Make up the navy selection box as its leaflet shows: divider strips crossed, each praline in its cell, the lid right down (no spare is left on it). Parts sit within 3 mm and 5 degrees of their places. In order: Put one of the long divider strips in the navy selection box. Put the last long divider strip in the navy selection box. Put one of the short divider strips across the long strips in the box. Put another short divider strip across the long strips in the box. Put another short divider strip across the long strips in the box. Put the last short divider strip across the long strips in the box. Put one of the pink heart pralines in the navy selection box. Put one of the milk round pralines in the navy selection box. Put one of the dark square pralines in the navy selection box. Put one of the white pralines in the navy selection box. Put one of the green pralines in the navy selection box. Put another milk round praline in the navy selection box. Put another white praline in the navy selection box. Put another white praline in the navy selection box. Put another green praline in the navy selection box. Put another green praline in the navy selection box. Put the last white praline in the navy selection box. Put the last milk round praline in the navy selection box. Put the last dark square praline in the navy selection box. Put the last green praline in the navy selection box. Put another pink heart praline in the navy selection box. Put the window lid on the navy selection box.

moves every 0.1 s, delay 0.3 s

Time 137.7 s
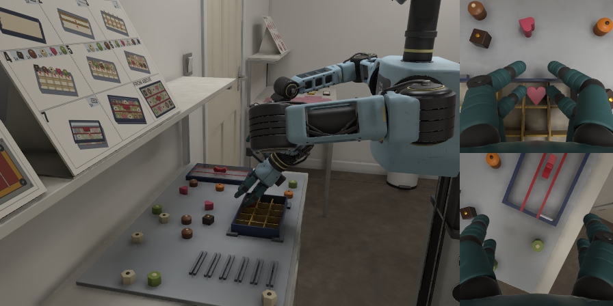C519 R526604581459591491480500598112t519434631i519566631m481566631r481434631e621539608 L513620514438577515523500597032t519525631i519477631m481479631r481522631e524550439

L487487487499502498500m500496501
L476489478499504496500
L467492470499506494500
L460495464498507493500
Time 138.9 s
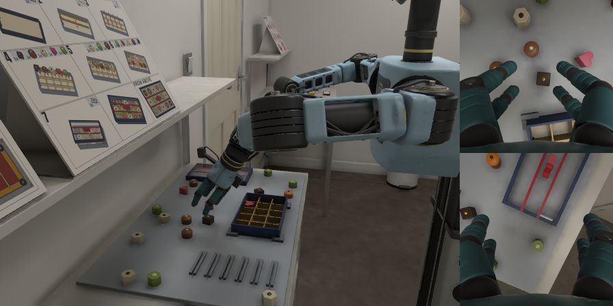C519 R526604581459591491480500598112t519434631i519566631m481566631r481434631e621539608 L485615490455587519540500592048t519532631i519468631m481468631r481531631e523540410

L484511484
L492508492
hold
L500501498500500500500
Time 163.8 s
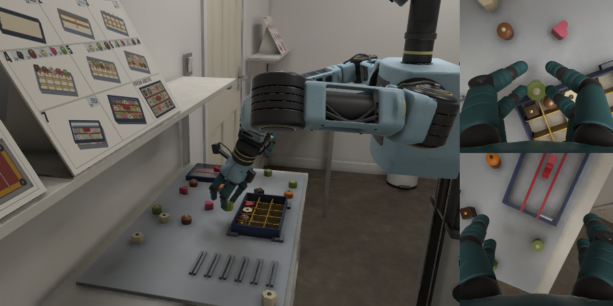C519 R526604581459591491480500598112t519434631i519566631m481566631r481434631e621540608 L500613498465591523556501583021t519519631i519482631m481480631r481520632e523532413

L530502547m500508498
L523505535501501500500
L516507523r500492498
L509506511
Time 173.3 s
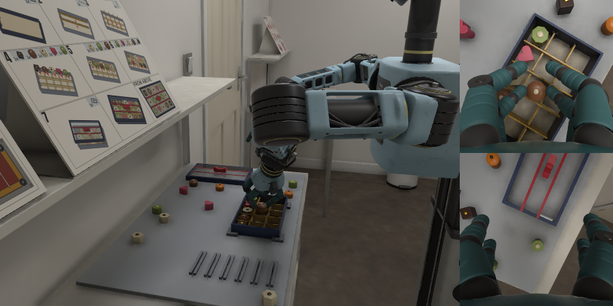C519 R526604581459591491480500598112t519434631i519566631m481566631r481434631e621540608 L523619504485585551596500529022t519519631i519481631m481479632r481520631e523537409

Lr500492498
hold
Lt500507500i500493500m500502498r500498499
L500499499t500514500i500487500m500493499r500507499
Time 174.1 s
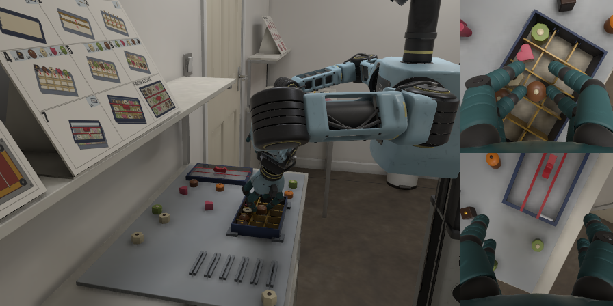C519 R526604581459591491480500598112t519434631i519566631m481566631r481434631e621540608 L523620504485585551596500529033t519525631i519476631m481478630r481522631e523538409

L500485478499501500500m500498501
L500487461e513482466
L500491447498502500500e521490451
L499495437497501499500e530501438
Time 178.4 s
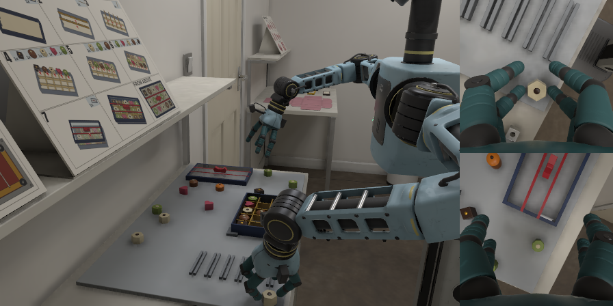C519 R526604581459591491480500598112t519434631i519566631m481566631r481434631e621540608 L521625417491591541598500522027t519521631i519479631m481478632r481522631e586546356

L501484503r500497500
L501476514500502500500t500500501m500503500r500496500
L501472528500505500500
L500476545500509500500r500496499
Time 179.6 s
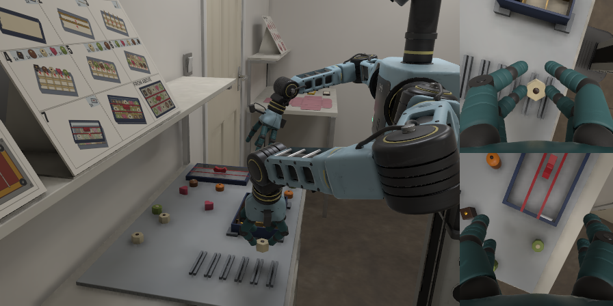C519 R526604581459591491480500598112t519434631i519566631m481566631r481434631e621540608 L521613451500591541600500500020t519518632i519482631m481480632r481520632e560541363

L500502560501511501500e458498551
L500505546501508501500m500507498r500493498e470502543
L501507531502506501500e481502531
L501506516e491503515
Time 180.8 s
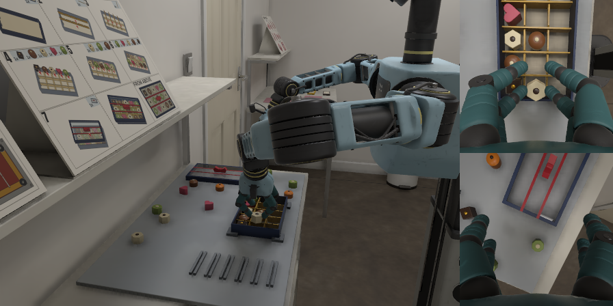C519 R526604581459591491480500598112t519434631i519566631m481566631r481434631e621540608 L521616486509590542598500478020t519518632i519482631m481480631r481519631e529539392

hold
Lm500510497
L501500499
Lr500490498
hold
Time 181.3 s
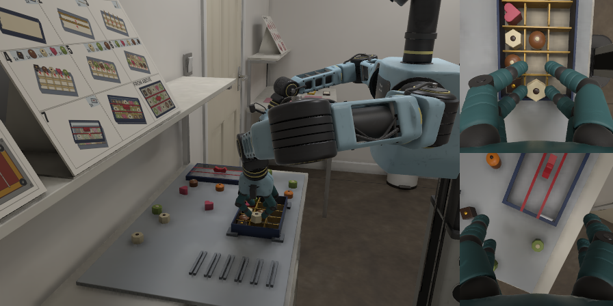C519 R526604581459591491480500598112t519434631i519566631m481566631r481434631e621540608 L520616485509590542598500478020t519518632i519482631m481481631r481519631e530539392

L501502500499500500500m500511497
L501507500r500490497
L501512500
L501514500499500500500r500489496
L501511499m500511496
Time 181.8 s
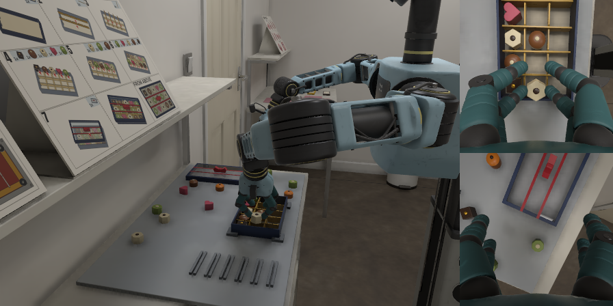C519 R526604581459591491480500598112t519434631i519566631m481566631r481434631e621540608 L521616485509591541598500478020t519518632i519482631m481481631r481519632e530539392

L501506499499500500500
Lm500512496r500489496
hold
hold
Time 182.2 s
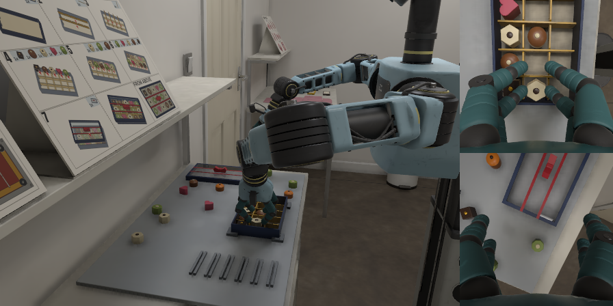C519 R526604581459591491480500598112t519434631i519566631m481566631r481434631e621540608 L521621486509591540598500478020t519518632i519482631m481481631r481519632e529541394

L501498499t500511499i500489500m500500497r500500497
L500496499t500514500i500486500m500495498r500505498
L500493499m500493498r500507498
L499489499t500506500m500491499r500509499
L493486498501498500500m500491501r500508501
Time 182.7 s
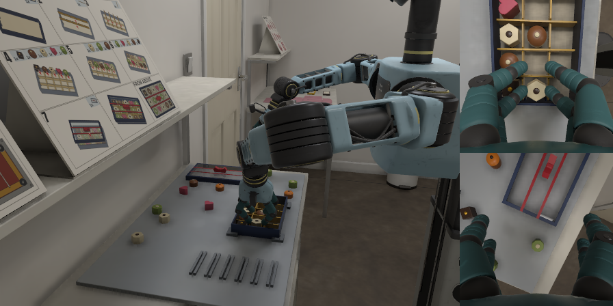C519 R526604581459591491480500598112t519434631i519566631m481566631r481434631e621540608 L521621486510591540598499478023t519520632i519480631m481481631r481520631e528541394

L483485496503495500500r500507502
L468488493505490500500
L456491491507486499500m500498501
L447495489508484500500
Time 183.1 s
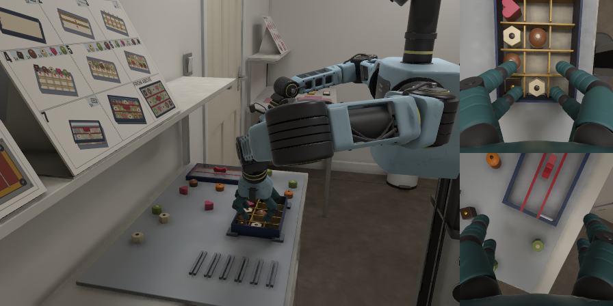C519 R526604581459591491480500598112t519434631i519566631m481566631r481434631e621540608 L520618485509591540598500478047t519532631i519468631m481472629r481528629e529539393

L442496489509482500500e502505496
L440498488509481501500
L439498488509481501500
L439498487509481502500
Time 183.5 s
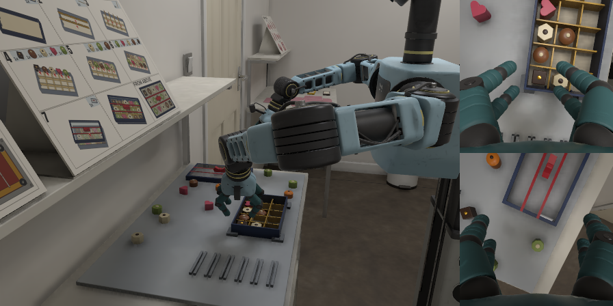C519 R526604581459591491480500598112t519434631i519566631m481566631r481434631e621540608 L506614483504588547600500492048t519532631i519468631m481468631r481532631e531540390

L439499487509481503500
L439499487509480503500
L439500488509480504500
L439500488509480504500
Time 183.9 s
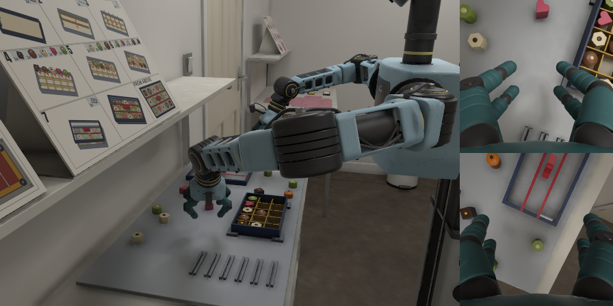C519 R526604581459591491480500598112t519434631i519566631m481566631r481434631e621540608 L485614480493583556599499514048t519532631i519468631m481468631r481532631e531543390

L440501488509481505500
L445503489508482505500
L452506490507484505500
L465510493505487504500
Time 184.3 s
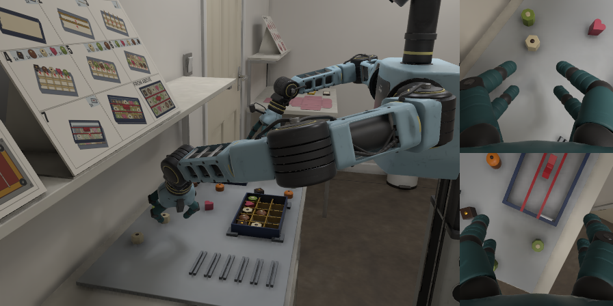C519 R526604581459591491480500598112t519434631i519566631m481566631r481434631e621540608 L464613476477576561593500536048t519532631i519468631m481468631r481532631e530547393

L478513495503492503500
L490509498
L497505498
L500501500500499501500
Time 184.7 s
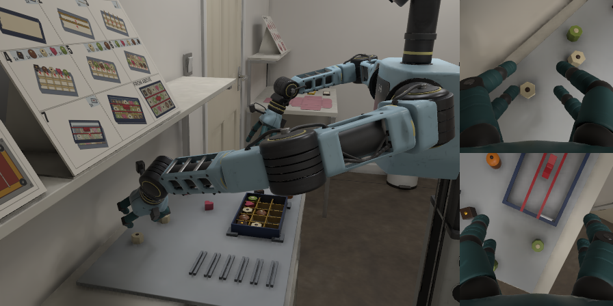C519 R526604581459591491480500598112t519434631i519566631m481566631r481434631e621540608 L446615472463570561585499552048t519532631i519468631m481468631r481532631e528553399

hold
hold
L502505500t500495500i500505500m500505500r500495500
L503511500
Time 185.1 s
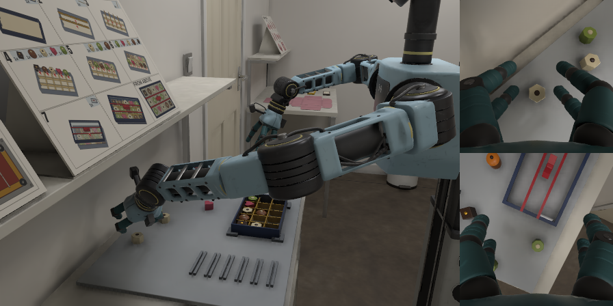C519 R526604581459591491480500598112t519434631i519566631m481566631r481434631e621540608 L443618472460568561583500555048t519532631i519468631m481468631r481532631e527555400

L503515499t500495500i500505500m500505500r500495500
L502514499t500495500i500505500m500505500r500495500
L501509499t500496499i500505499m500505499r500495499
Lt500490497i500515496m500515496r500484496
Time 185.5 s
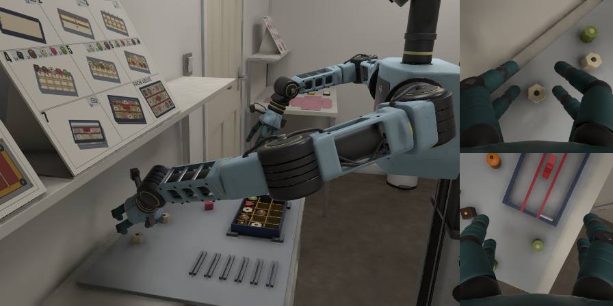C519 R526604581459591491480500598112t519434631i519566631m481566631r481434631e621540608 L443619472459568561583500555042t519529631i519471631m481471631r481530631e527556401

Lt500496499i500505499m500505499r500495499
Lt500501501i500499501m500499501r500501501
Lm500496502
Lm500496501r500504501
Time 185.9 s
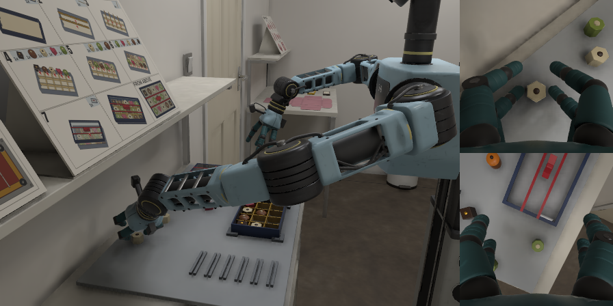C519 R526604581459591491480500598112t519434631i519566631m481566631r481434631e621540608 L443623472459568561583500555029t519522630i519477630m481478630r481523630e528558402

Lm500498500r500502500
Lt500501500r500501500
L502499500
hold
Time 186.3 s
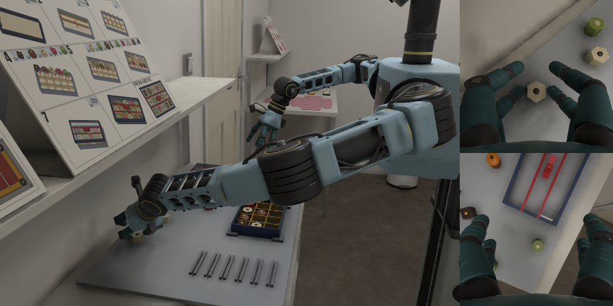C519 R526604581459591491480500598112t519434631i519566631m481566631r481434631e621540608 L443623472459568561583500556030t519523631i519477631m481476631r481524631e528558402

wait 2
L501500499t500495500i500505500m500504500r500495500
hold
Lt500495500m500504500r500495500
Lt500498499i500503499r500497499
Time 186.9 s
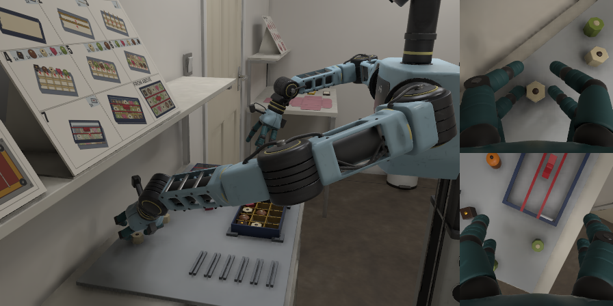C519 R526604581459591491480500598112t519434631i519566631m481566631r481434631e621540608 L443623472459568561583501555031t519524631i519477631m481476631r481524631e528558402

L501493500t500494498i500509497m500509498r500490497e498494501
L502485501t500491496i500515494m500515495r500484494e498489498
L510475505500503500500m500515495e500483491
L522471511500506499500t500504502i500494502m500502500r500499500e502480486
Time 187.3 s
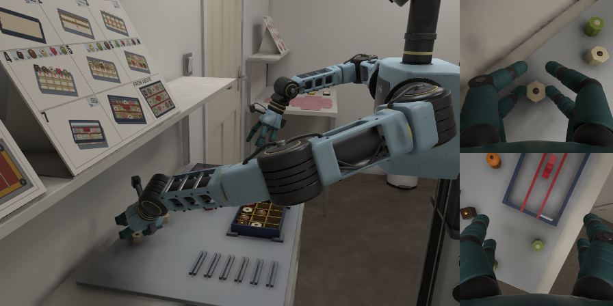C519 R526604581459591491480500598112t519434631i519566631m481566631r481434631e621540608 L443623472459568561583500555020t519518631i519482631m481479631r481520631e528558402

L537474520501510500500e503481484
L548481527501513500500m500503500r500500501e504486485
L556489532500515499500e503491490
L558494534500517499500m500504500r500498500e502494494
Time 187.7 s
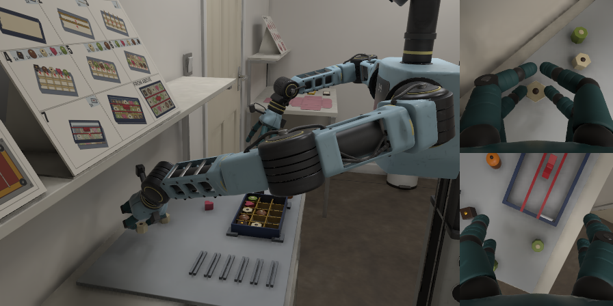C519 R526604581459591491480500598112t519434631i519566631m481566631r481434631e621540608 L447616474462568562585500552008t519514629i519490628m481480631r481519631e528553399

L559497534500517499500m500504500
L559498534501517500500r500496499
L560499535501517500500m500504499r500495499
L560499535500517499500
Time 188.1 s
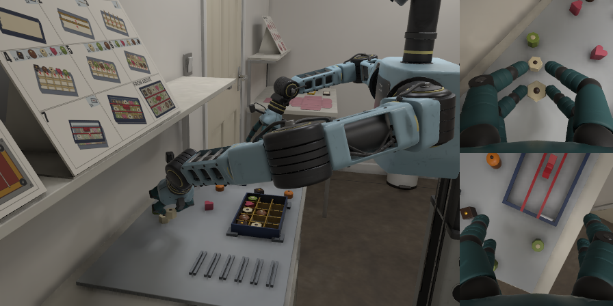C519 R526604581459591491480500598112t519434631i519566631m481566631r481434631e621540608 L466612485473568568593500537020t519518631i519482631m481480632r481521632e529548394

L560499535500517499500m500505498r500495498
L560499534500517499500r500494498
L560500534500517500500
L560500534500517500500r500494498e492498519
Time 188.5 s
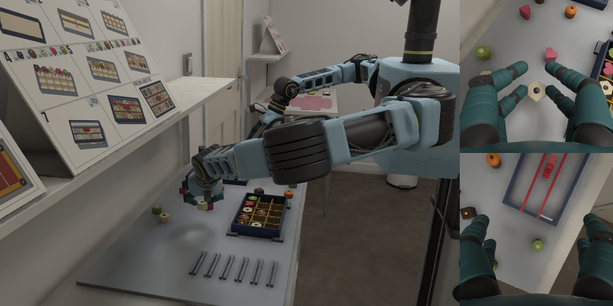C519 R526604581459591491480500598112t519434631i519566631m481566631r481434631e621540608 L486612497486568572598500519020t519518631i519482631m481481632r481520632e529547395

L559500534500517500500m500506498r500493498e491499524
L558499533501517499500e491499527
L555501531500516499500e492501527
L550502528500514500500r500493498e493503527
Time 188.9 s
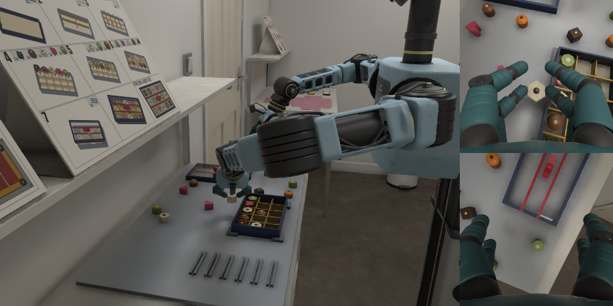C519 R526604581459591491480500598112t519434631i519566631m481566631r481434631e621540608 L506612509500568573600500499020t519518631i519482631m481480632r481520631e526547400

L539505521500511500500m500507498e496508521
L527507514501507500500r500492498e498509515
L515506506e499505509
hold
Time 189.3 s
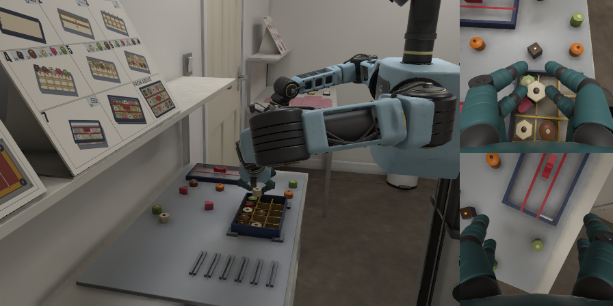C519 R526604581459591491480500598112t519434631i519566631m481566631r481434631e621540608 L524613520514568572598500481020t519518631i519482631m481481631r481520631e523546409

L502501499500501500500m500508497r500492497
Lr500491497
hold
hold
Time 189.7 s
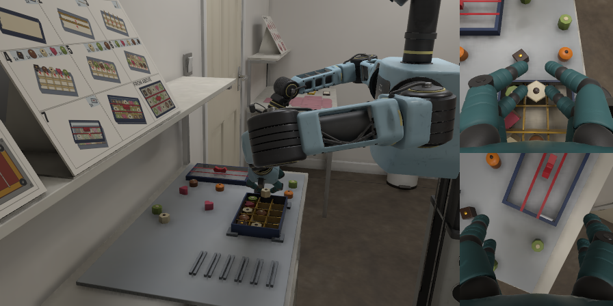C519 R526604581459591491480500598112t519434631i519566631m481566631r481434631e621540608 L529615523517568571597500477020t519518631i519482631m481481631r481519631e523548413

Lm500509497
Lr500491497
Lr500490497
L501500498
Lm500510497
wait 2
L501504499500499500500r500489497
L501509499
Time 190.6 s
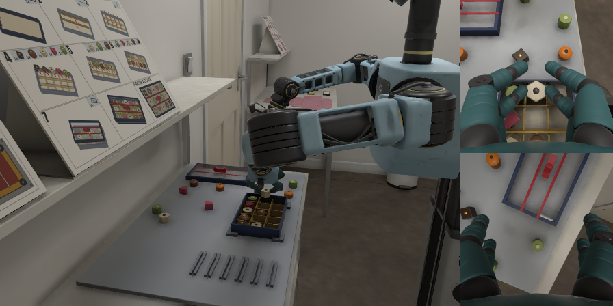C519 R526604581459591491480500598112t519434631i519566631m481566631r481434631e621540608 L529615523518568571597500476020t519518631i519482631m481481631r481519631e523548413

L501512500499499500500m500511497
L501512500
L501508499
hold
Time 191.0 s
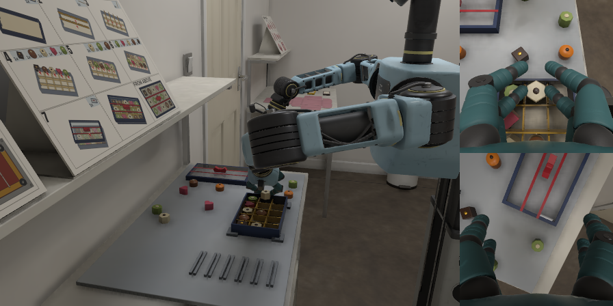C519 R526604581459591491480500598112t519434631i519566631m481566631r481434631e621540608 L529617523517568571597500477020t519518631i519482631m481481631r481519631e523548413

Lm500512497
Lr500488496
Lm500512496
Lt500506500i500494501m500506497r500494497
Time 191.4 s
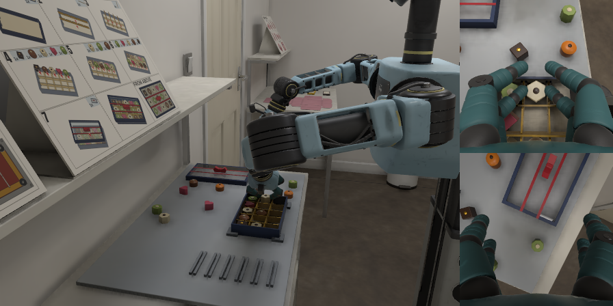C519 R526604581459591491480500598112t519434631i519566631m481566631r481434631e621540608 L529619523517569571597500477020t519518631i519482631m481481631r481519631e523550414

L501498500t500514500i500486501m500496498r500504498
L501496500i500487500m500494498r500506498
L501493500m500492499r500508499
L502489501m500491500r500509500
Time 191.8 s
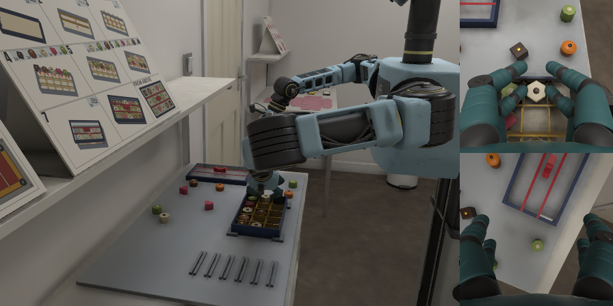C519 R526604581459591491480500598112t519434631i519566631m481566631r481434631e621540608 L529619523517569571597500477025t519521631i519480631m481481631r481519631e523550414

L506487506501499500500i500498500m500492501r500508501
L512488514501497500500
L520491526500495500500r500503501
L527494536500494500500
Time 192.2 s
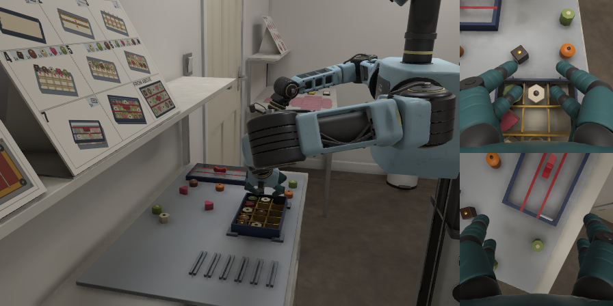C519 R526604581459591491480500598112t519434631i519566631m481566631r481434631e621540608 L529617523517569571597500477047t519532631i519469631m481472630r481528630e523549414

L532496543500493500500
L535497547501492500500
L536498549501491501500
L536499549501491501500
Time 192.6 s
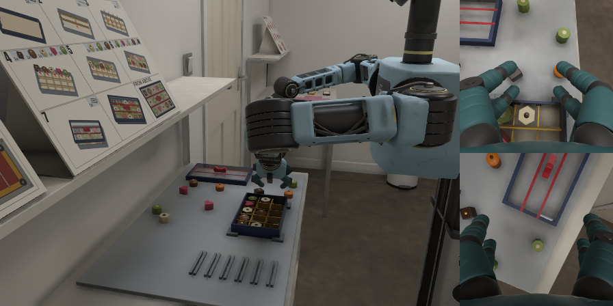C519 R526604581459591491480500598112t519434631i519566631m481566631r481434631e621540608 L536614533513569571598500482048t519532631i519468631m481468631r481532631e521545422

L533501545501492501500
L529503539501493500500
L522507528501495500500
L514510517501496500500
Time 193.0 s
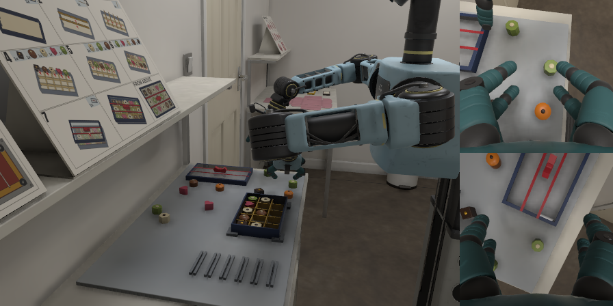C519 R526604581459591491480500598112t519434631i519566631m481566631r481434631e621540608 L548614550506569572600500492048t519532631i519468631m481468631r481532631e524554437

L507508508
hold
hold
hold
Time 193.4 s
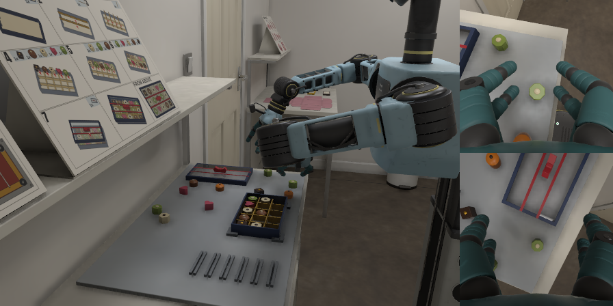C519 R526604581459591491480500598112t519434631i519566631m481566631r481434631e621540608 L555617560502569573600500497048t519532631i519468631m481468631r481532631e529561449

L501506498501498501500t500495500i500505500m500505500r500495500
L500512498501496501500
L500516497t500495500i500505500r500495500
L501515498500498500500t500496500i500505500m500505500r500495500
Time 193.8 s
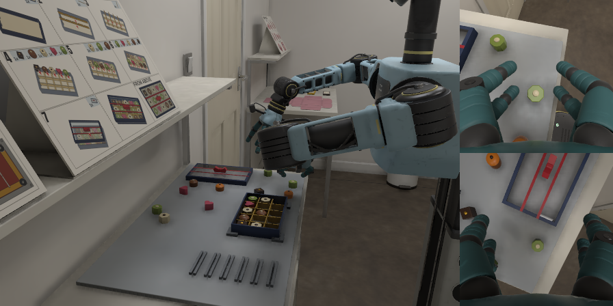C519 R526604581459591491480500598112t519434631i519566631m481566631r481434631e621540608 L555617560501568573600500498048t519532631i519468631m481468631r481532631e530562450

L501510498t500494498i500509498m500508498r500491498
L501505499t500498500i500503500m500503500r500497500
Lt500493499i500510498m500509498r500491498
Lt500501501i500498501m500499501r500502501
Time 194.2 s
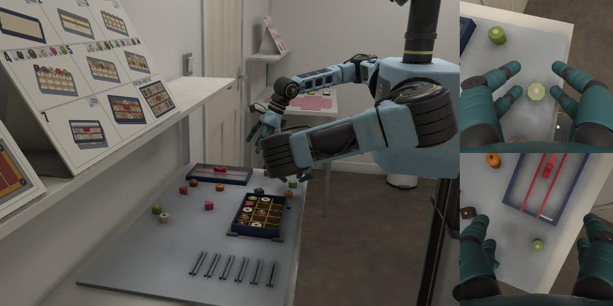C519 R526604581459591491480500598112t519434631i519566631m481566631r481434631e621540608 L555623560499568573600500502036t519526631i519474631m481474631r481526631e531567449

Lm500498501
Lt500500501i500499501m500498501r500502501
L501500499t500493498i500510497m500508498r500491498
L500501499t500484495i500523491m500522492r500478492
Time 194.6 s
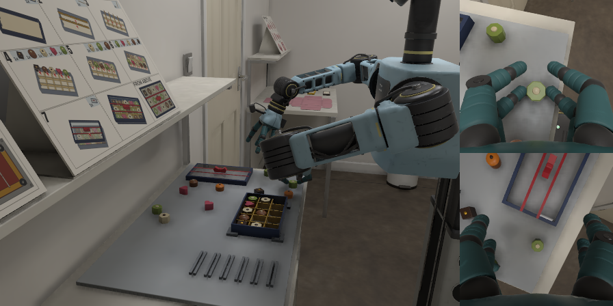C519 R526604581459591491480500598112t519434631i519566631m481566631r481434631e621540608 L555623560499568573600500502026t519522631i519480631m481478630r481522630e532567449

Lt500496499i500505499m500505499r500495499
L500499499t500493498i500510497m500515495r500485495
L500493499t500507503i500489505m500501501r500499501
L500485497
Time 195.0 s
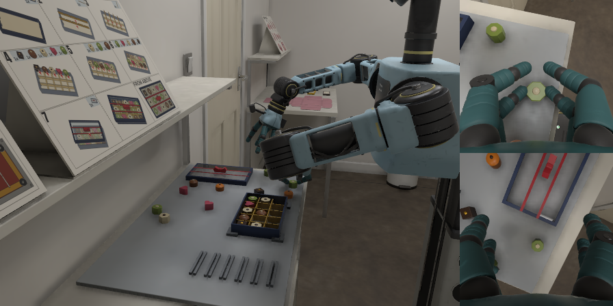C519 R526604581459591491480500598112t519434631i519566631m481566631r481434631e621540608 L555624560499568573600500502006t519513628i519491627m481481630r481519630e532567449

L496476489500499500500r500498501
L491472478500498500500i500495501m500503500e486482481
L483474464500497500500e482481465
L477481452500496500500m500504500r500496499e483485453
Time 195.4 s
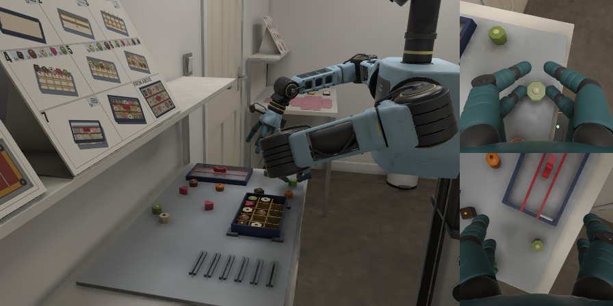C519 R526604581459591491480500598112t519434631i519566631m481566631r481434631e621540608 L554621560498568573600500502017t519517631i519484631m481479631r481521632e531566449

L473489444500496500500e486488444
L472494440500496500500m500504499r500495498e491489440
L472498439500496499500m500505499e496489438
L471499439500495499500e501488438
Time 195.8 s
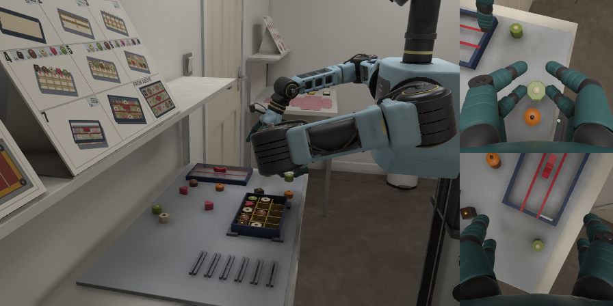C519 R526604581459591491480500598112t519434631i519566631m481566631r481434631e621540608 L548613548496568573600501506021t519519631i519481631m481480632r481521632e526561439

L471500440499495500500m500505498r500495498e505486439
L471500440499495500500m500506498e510484440
L471501439499496500500r500494498e515483442
L471501440500495500500m500506498e519481443
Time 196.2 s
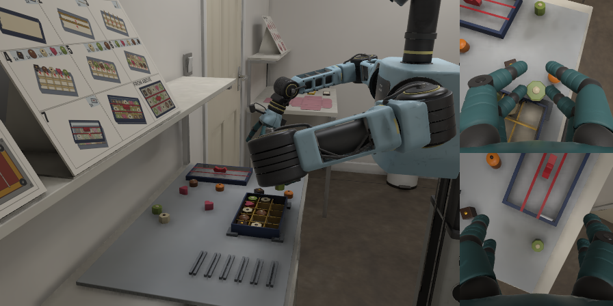C519 R526604581459591491480500598112t519434631i519566631m481566631r481434631e621540608 L538612527492568573599500511021t519519631i519481631m481480632r481520631e524558417

L473502443500496500500
L476503449500496500500m500506498
L482506461m500507498r500493498
L488508474499498500500
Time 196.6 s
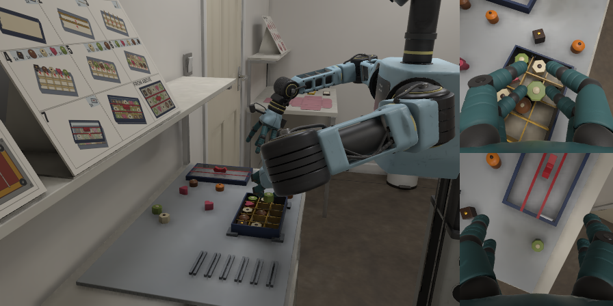C519 R526604581459591491480500598112t519434631i519566631m481566631r481434631e621540608 L528612507488568572599500516022t519519631i519481631m481480632r481520631e529552397

L494507486r500492498
Lm500507497
Lm500508497
Lr500492498
